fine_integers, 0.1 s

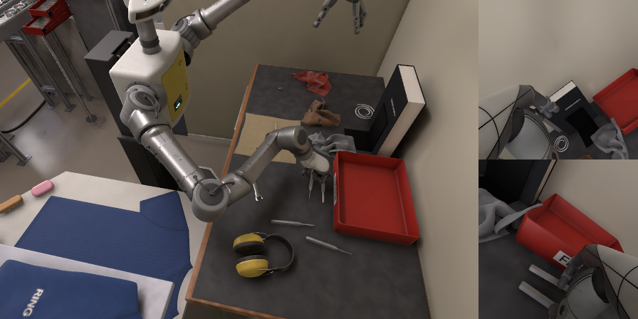R 707 -191 950, 0 0 -100, 100 -8 0, 13, tips 16 30 122, 18 72 123, 7 47 80, -11 43 71. L 673 55 1408, 0 0 -100, -100 0 0, 104, tips 9 10 133, 25 -112 135, 6 -113 135, -11 -113 131. Base. Camera 561 -837 1820, -14 61 -78, 98 21 -1
70686,-19113,95044,-23095,-21291,98,1343,1630,2989,12195,1783,7218,12341,692,4687,7980,-1076,4347,7140,67288,5537,140784,22214,-22203,-44,10370,876,996,13308,2488,-11245,13485,650,-11256,13531,-1133,-11326,13128,0,0,0

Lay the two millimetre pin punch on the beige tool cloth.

70560,-19209,93872,-23040,-21335,100,1343,1649,2980,12197,1775,7240,12324,690,4732,7975,-1073,4353,7078,67283,5519,140783,22215,-22206,-25,10370,876,996,13307,2488,-11245,13485,650,-11256,13531,-1133,-11326,13128,7,-3,0
